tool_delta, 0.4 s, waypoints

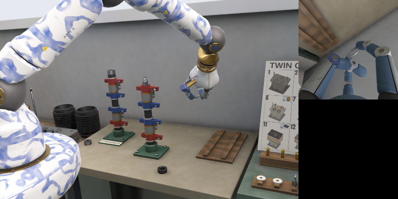R 145 305 999, -8 83 55, -13 -56 82, 38, tips 0 28 102, 23 14 147, -23 13 147. Base. Camera 1268, -2 28 96, 100 9 0

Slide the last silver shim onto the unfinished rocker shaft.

R626554410490529463485t500501501i491499497m509499497 B500500500
